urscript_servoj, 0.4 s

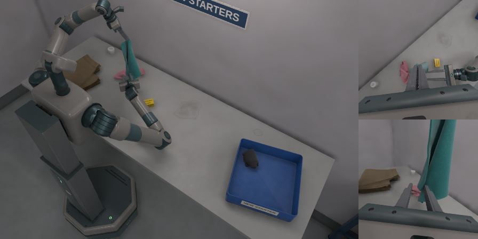R joints 37 23 -59 125 -164 49 -149, 575 112 204, 59 76 -26, 79 -61 0, 39. L joints 100 34 -63 101 90 -100 34, 640 127 468, 35 -24 -91, -57 -82 0, 3. Torso joints 757. Base. Camera -422 -1023 1565, 52 35 -78, 59 -81 2
servoj([0.6481, 0.4027, -1.0276, 2.1793, -2.8687, 0.8547, -2.6073]) # right
rq_move(177) # right
servoj([1.7414, 0.5920, -1.0953, 1.7678, 1.5758, -1.7416, 0.5884]) # left
rq_move(249) # left
set_torso([0.757])
set_base([0.000, 0.000, 0.0000])

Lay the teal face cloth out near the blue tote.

servoj([0.6650, 0.3612, -1.0391, 2.1089, -2.8728, 0.8286, -2.6161]) # right
rq_move(255) # left
